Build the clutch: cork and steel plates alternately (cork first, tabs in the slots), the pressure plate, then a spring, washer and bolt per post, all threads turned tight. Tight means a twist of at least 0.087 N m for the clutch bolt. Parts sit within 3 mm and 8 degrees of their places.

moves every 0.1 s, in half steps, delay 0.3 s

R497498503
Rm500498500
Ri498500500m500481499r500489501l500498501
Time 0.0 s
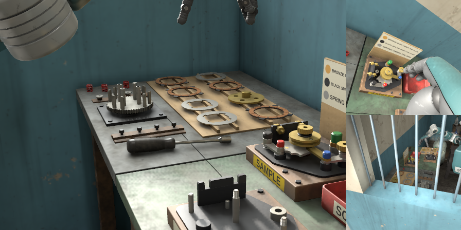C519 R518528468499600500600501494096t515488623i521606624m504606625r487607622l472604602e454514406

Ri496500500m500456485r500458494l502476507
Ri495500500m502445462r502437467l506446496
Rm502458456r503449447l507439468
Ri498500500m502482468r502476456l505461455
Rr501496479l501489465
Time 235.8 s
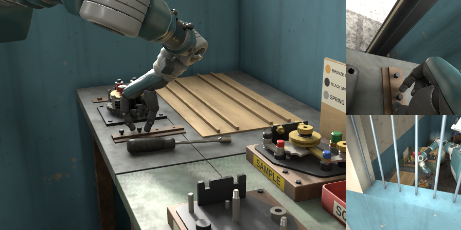C519 R477595515495600501403495522010t515529624i515564625m506544574r490541566l479539560e477516445

Rt500504500i500496500
Rt500504500i500496500
Rt500504500i501496500
Rt500500499i500499500
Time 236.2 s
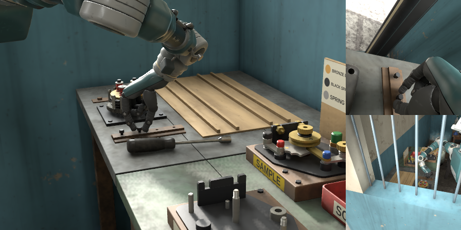C519 R477595515495600501403495522002t515534624i516560625m506544574r490541566l479539560e477516445

Rt501504498i501495498m500500499l500500499
Rt501509497i502491497m500500497r500500497l500500498
Rt501513496i502489496l501500497
Rm500500497r500500497
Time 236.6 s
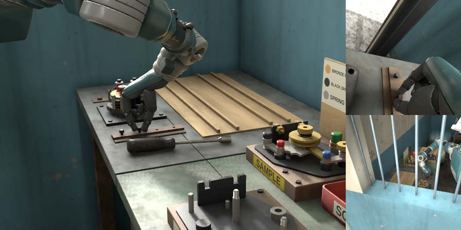C519 R477595515495600501403495522000t515535624i516558625m506544574r490541566l479539559e477516445

Ri501489496m500500497r500500497l501501497
Rm500500497
Rm500500497r500500497l500500498
Rm500500497r500500497l500500498
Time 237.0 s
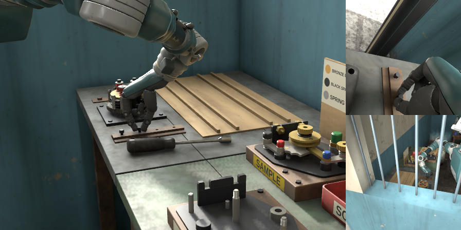C519 R477595515495600501403495522000t515537624i516557625m506544570r490541562l479539556e477516445

R499494501
R499484501m500500497r500501497l500501498
R495468507500498500500
R491450516500492500500
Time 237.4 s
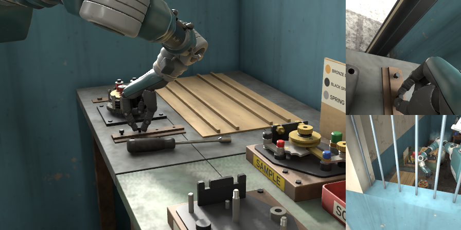C519 R477595515495600501403495522000t515537624i516557625m506544567r490541559l479539553e477516445

R487440533500484500500m500501498r500501499l500501499
R481442554500474500500e542500541
R478450565500468500500
R477456567500466500500
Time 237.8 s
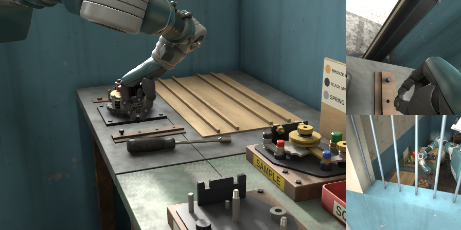C519 R476585519495600501402495517000t515537624i516557625m506544564r490542557l478540552e478515446

R477464567499466501500
R475470571500466500500
R472480576500468500500
R470490581500472500500e548508605
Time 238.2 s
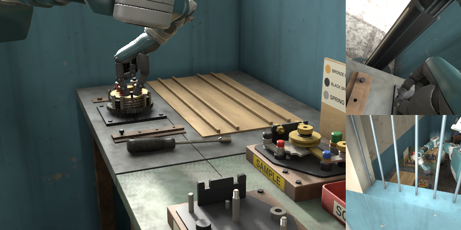C519 R472576533495600500400495492000t515537624i516557625m506545563r490542556l478541551e491516460

R473496575500480500500
R478498557500490500500
R487500533
hold
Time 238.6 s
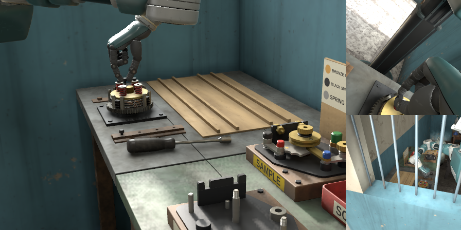C519 R467573549495600498404494472000t515537624i516557625m506545563r490542556l478541551e501518482

R497500503
hold
hold
R497504494
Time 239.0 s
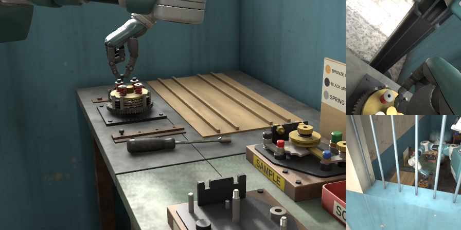C519 R465573553495600498405494471000t515537624i516557625m506545563r490542556l478541551e502519487

R498506489
R498508486t503511497r499501499l500501500
R498508489
R497508494
R497506500
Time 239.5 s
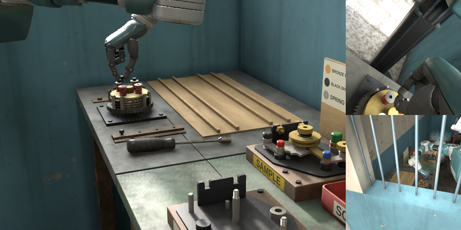C519 R465574552495600499405494471000t515537624i516557625m506545563r490542556l478541551e502520485

R499504501
hold
Rt500511496
hold
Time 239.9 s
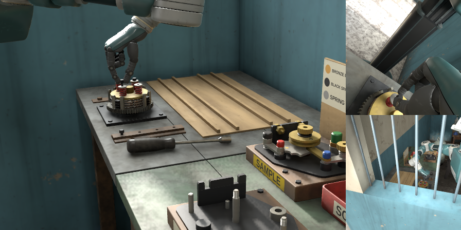C519 R465576551495600498405494471000t517537624i516557625m506545563r490543556l478542551e501520484

hold
R496500501
R497502503
R497504503
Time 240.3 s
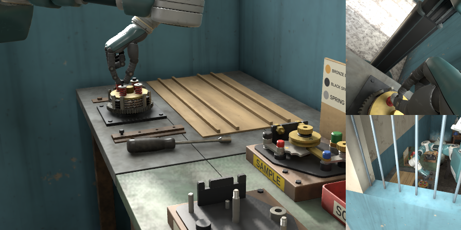C519 R465576551495600498405494471000t516537624i516557625m506545563r490543556l478542551e501520484

R497504500
R497504500
R497504500500504500500
R496502501499520499500
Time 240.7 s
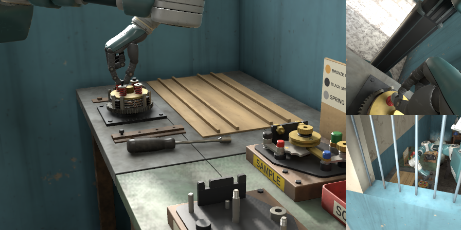C519 R465576551495600498405494471000t516537624i516557625m506545563r490543556l478542551e501521484

R497500500499540499500
R497500500499564499500e478490439
R497500500496582498500
R496498501496582498500
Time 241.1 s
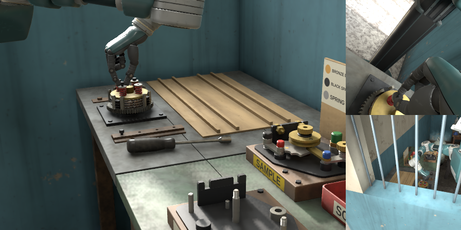C519 R465577551495600498402495481000t516537624i516557625m506545563r490543556l478542551e500521480

R497498503497570500500
R499500501500542500500
hold
hold
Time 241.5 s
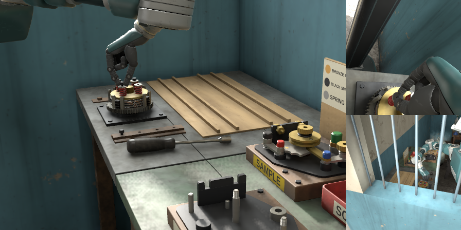C519 R465577551495600498407496535000t515537624i516557625m506545563r490543556l478542551e494519466

R499498501500500500500
hold
R497500500501500499500t501506498i501494498
R497500500506500497500t499500500i500499500
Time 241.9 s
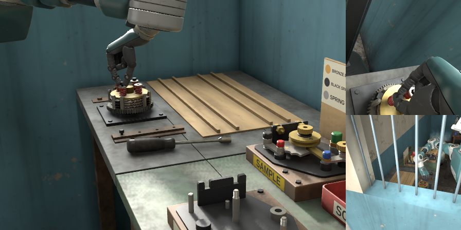C519 R465577551495600499412496547000t515537624i516557625m506545563r490543556l478542551e493519464

R500498503507500499500t500499500i500501500
R501500507t500499500i500501500
R504500510
hold
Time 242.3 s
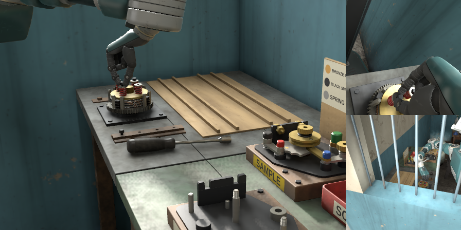C519 R465577551496600501412496547001t515536624i516558625m506545563r490543556l478542551e492519462

hold
hold
hold
hold
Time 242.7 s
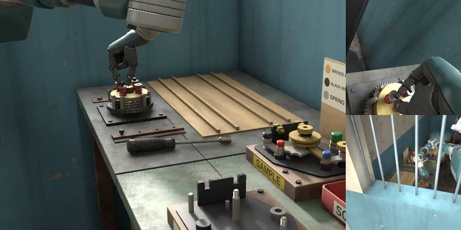C519 R466577552495600502412495547002t515535624i516559625m506545563r490543556l478542551e492519463

R484498503
R474498504
R476500492
R487500477
R504502472t503508499
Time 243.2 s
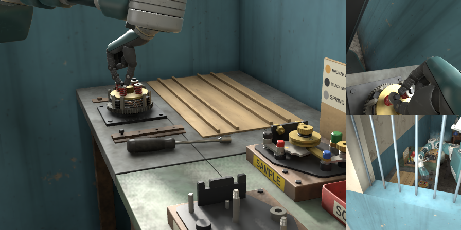C519 R464577552496600502412495547006t514530625i516559625m506545563r490543556l478542551e492519463

R521502481t504508498
R528502504t501502499m500499503r500498502l500499502e503492500
R520500522500500500500t500498500i500501500m500498504r500499504l500499503
R505498533i499500500m500499503r500499503
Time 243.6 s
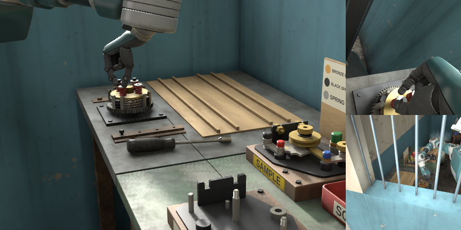C519 R465577548495600503412495547001t515536624i516558625m506545563r490543556l478542551e490518459

R492498536m500500502r500500502
R476498519i499495499m500500502r500500502l501500502
R466498495i500498499m500500505
R477500475i500500499m500500505r500500502
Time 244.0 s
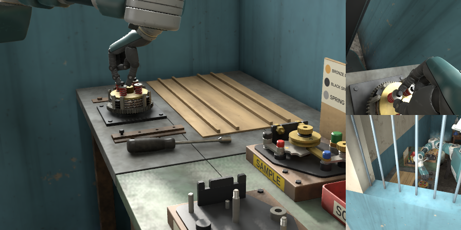C519 R467577553495600502412495547003t515534624i515561626m507544567r490542559l478541554e493518464

R493500466i500501500m500500502r500500502l500500502
R511502474t507504500m500500502r500500502
R526502490
R526500511t501501500r500500502l500499501
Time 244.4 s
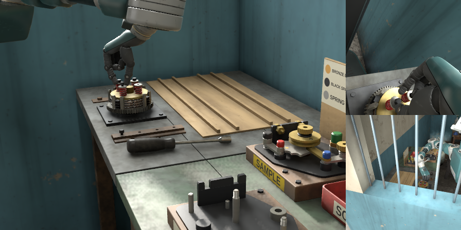C519 R464577550496600503412495547006t512531625i516560625m507543572r490542562l478541556e491518460

R514500528t499500500m500500501
R498498534
R483498529i499494499r500499501l501500501
R468498507
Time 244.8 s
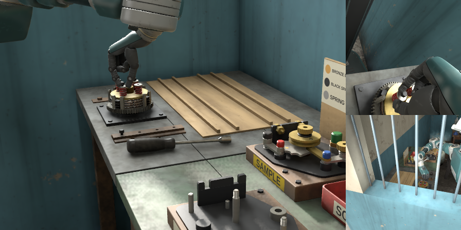C519 R467577550495600502412494546005t516534624i516565626m507543573r490541564l478540558e491518461

R468498486i500499500r500499501l501500501
R483498472t501500500
R502500469t505503500i500501500l500499501
R520502480t507506499
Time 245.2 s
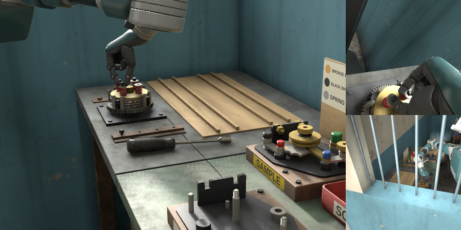C519 R464577552496600503412495547006t510530625i516559626m507543573r490541565l478540559e492519463

R528502499t503503499m500500501
R520500520t500501500e512496516
R507500532t499499500l501500500
R494498535i499497499
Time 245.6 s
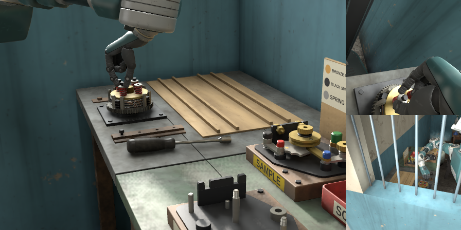C519 R466577548495600503412494547003t516534624i516561626m507543574r490540566l478539560e490518459

R476498521
R468498497
R473500479
R492500470
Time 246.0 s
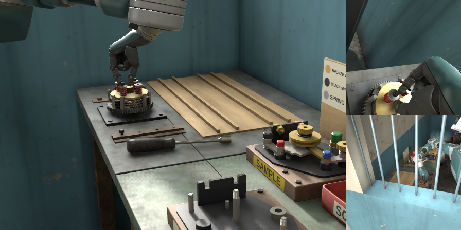C519 R465577554495600502412495547004t515533624i516560625m507543574r490540566l479539559e493518465

R509500471t506504500
R523500487t505506499
R528502507t501502500r500500501
R516502524
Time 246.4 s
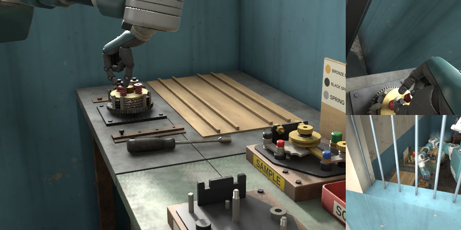C519 R464577548496600503412495547005t514532624i516560625m507543574r490540566l479539559e490518459

R502498536t499499500
R487498530
R471498513
R469498490
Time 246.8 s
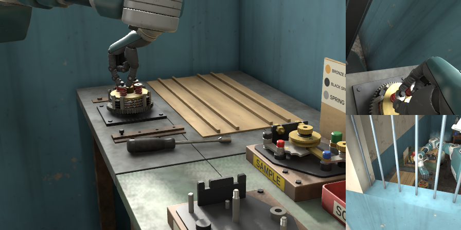C519 R467577551495600503412495547004t515534624i515563626m507543574r490540566l479539560e492519463

R479498473
R499500469t504503500
R516502475t507505500
R527502497t503504500
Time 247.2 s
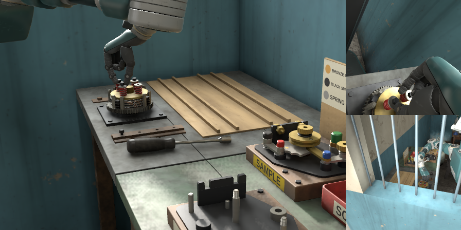C519 R463577551496600503412495547008t510529625i516560625m507543574r490540566l479539560e491519462

R525500516t500501500e509496513
R510500529i500500501e517496525
R501498537i499498500
R496500525i500495499
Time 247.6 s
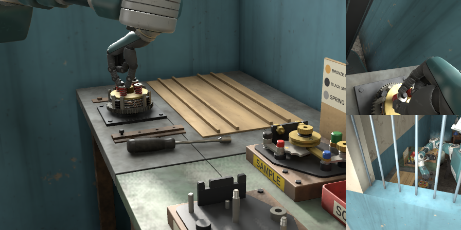C519 R467577548494600502412494546004t516534625i516562626m507543574r490540566l479539560e490518460

hold
hold
hold
Ri500501500
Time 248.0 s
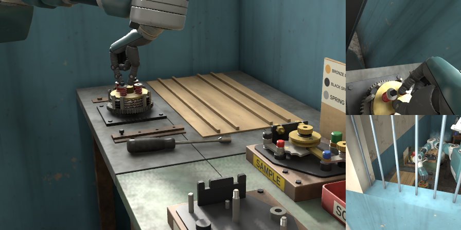C519 R467577554495600502412495547003t515534624i516560626m507543574r490540566l479539560e493518465

hold
R489498499
R473498497
R471498488
R481500476
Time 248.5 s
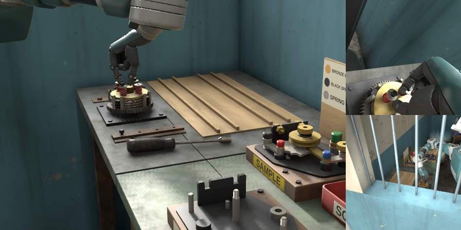C519 R467577553495600503412495547003t515534625i516560625m507543574r490540566l479539560e493518464

R496502471
R513502475t506505499
R526500493
R526500514t501501500
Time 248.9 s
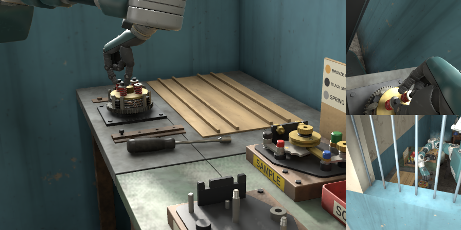C519 R463577550496600503412495547007t512530625i516560626m507543574r490540566l479539560e491518460

R511500528t499500500
R497498535t499499500i499498499
R482498527i499494499
R467498505i500497499
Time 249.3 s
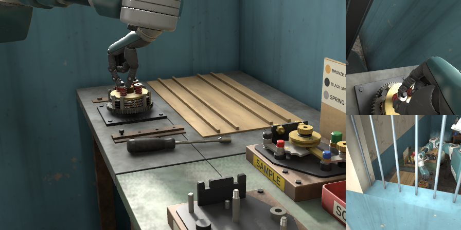C519 R467577549495600502412494546005t516534624i516564626m507543574r490540566l479539560e491518462

R471500483i500499500
R486500469
R503502470t505504500i500501500
R521502481t506505500
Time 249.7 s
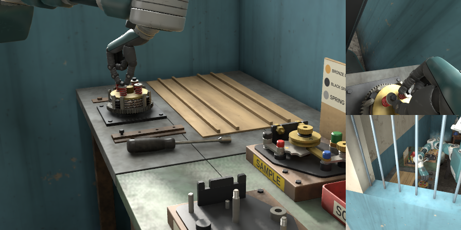C519 R464577553496600503412495547006t512531624i516559625m507543574r490540566l479539560e492519463

R528500502t502502500
R522500521
R507498532t499500500e517498525
R491498535
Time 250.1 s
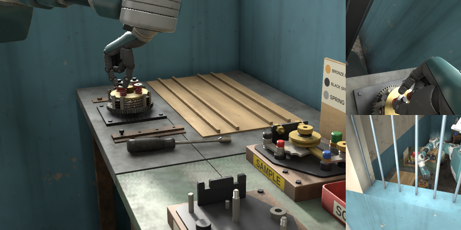C519 R466577548495600503412495547003t516534625i516560625m507543574r490540566l479539560e490518459

R474498518i499495499
R466498495i500498500
R477498478
R493500468
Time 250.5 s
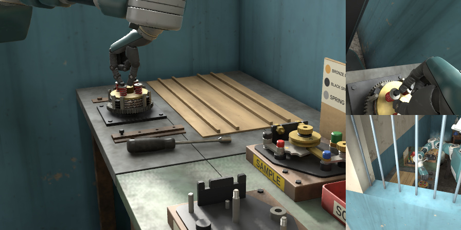C519 R466577553495600502412495547004t515534625i516561625m507543574r490540566l479539560e493518464

R510502472t507504499
R525502489t505505499i500501500
R528500510t501501500
R514500528
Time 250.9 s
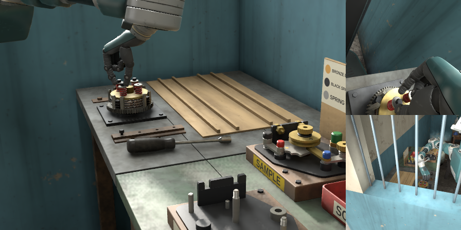C519 R464577549496600503412495547005t513532625i516560625m507543574r490540566l479539560e490518459

R499498535t499499500
R484498530i499495499
R470498508i500496499
R468498486i500499500
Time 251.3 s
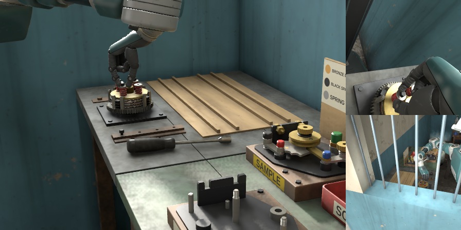C519 R467577551495600503412494546005t516534625i516565626m507543574r490540566l479539560e492519463

R482498474
R500502467
R517502477t507505500
R528500499t503503500
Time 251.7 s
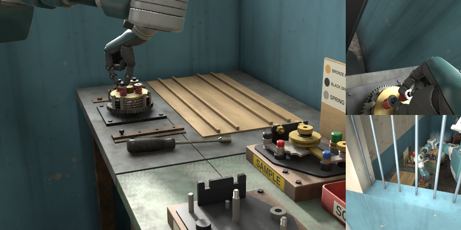C519 R463577552496600503412495547007t509530624i516560625m507543574r490540566l479539560e491518462

R524500518t500501500e511498515
R508500530t499500500e517498525
R494500535
R478500523i500495499
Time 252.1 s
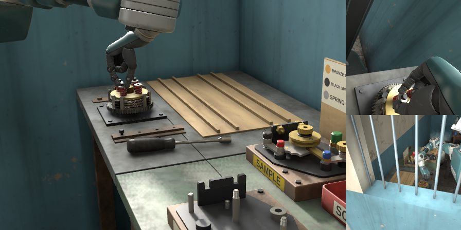C519 R467577548495600502412494547004t516534625i516562626m507543574r490540566l479539560e491518460

R469498501
R473498479
R489498470
R507500469t506503500
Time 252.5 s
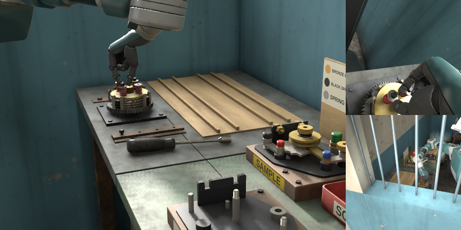C519 R465577554495600502412495547004t515533625i516560626m507543574r490540566l479539560e493518464

R521502484t506505499
R528502507t502502500
R519500524t500501500i500501500
R504498534t499499500
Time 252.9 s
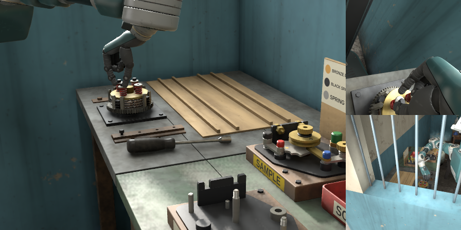C519 R465577548495600503412495547004t515533625i516560626m507543574r490540566l479539560e490517459

R498500534i499497499
R495500518i499496499
Ri500499500
hold
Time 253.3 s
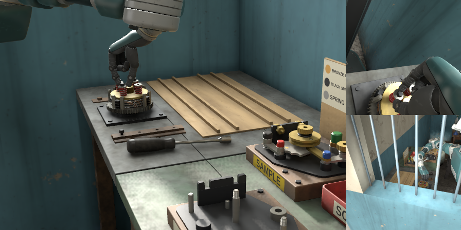C519 R467577552495600503412495547004t516534625i516562626m507543574r490540566l479539560e493519464

hold
hold
R483500499
R469500495
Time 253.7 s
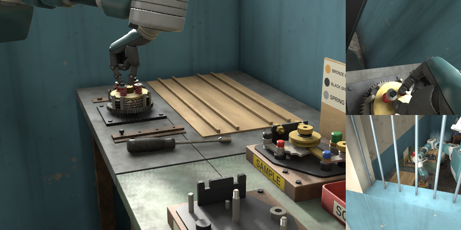C519 R467577553495600503412495547004t515533624i516560626m507543574r490540566l479539560e493519464

R473500482
R487500471
R506500471t505505500
R522500483t504506499
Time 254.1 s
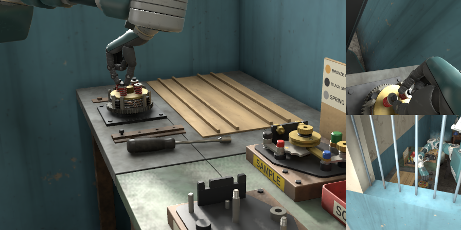C519 R464577553496600503412495547008t512529625i516560626m507543574r490540566l479539560e492519463

R528502504t501502500e504490504
R520502522e514496522
R504498531t499499500
R490500533i499496499
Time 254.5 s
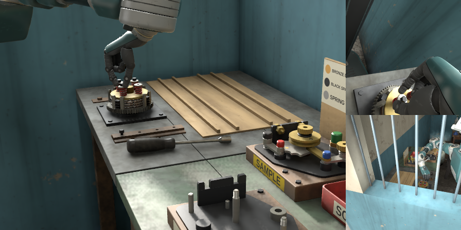C519 R466577548495600503412495547003t516534624i516561626m507543574r490540566l479539560e490517460

R474500516
R466498495
R479498476
R493500468t503503500
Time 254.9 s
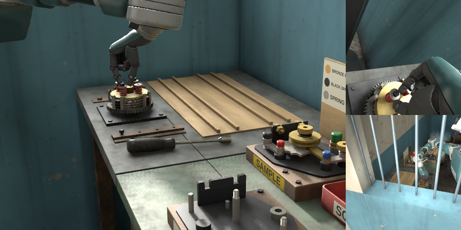C519 R466577553495600502412495547004t515533624i516561626m507543574r490540566l479539560e493518464

R511500474t507504500
R526500490t505504499
R526502511t501501500
R514502528t499500500i500501500
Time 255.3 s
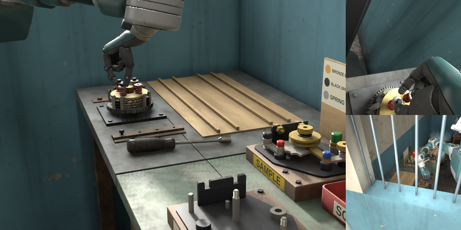C519 R464577549496600503412495547005t514532625i516560625m507543574r490540566l479539560e490517459

R498500534i499499500
R484502530
R470500508
R470498487
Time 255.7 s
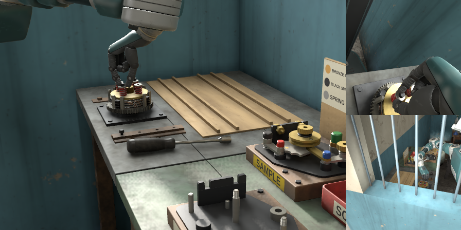C519 R467577551495600503412494547005t516534625i516563626m507543574r490540566l479539560e492518463

R485498471
R502502466
R517502477t508504500
R528500499t503502500
